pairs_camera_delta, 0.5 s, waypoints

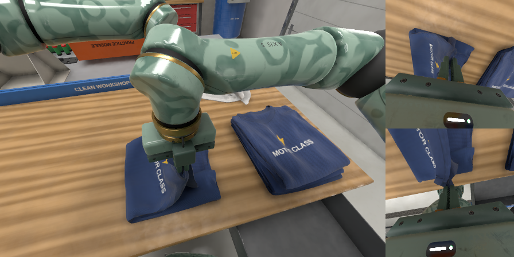R -22 78 326, 0 67 74, 97 -19 17, 3. L -78 -86 473, -1 65 76, 97 -18 17, 7. Base. Head 3 49. Camera 1335, 0 -66 -75

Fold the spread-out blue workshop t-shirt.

R: position x=+22 y=+3 z=+17 rotation rx=-1.5 ry=-3.8 rz=+3.4 grip=-2 | L: position x=+24 y=+36 z=-17 rotation rx=+2.0 ry=-3.7 rz=+3.0 grip=+1 | base forward=+0 left=-1 turn_left=+0.0
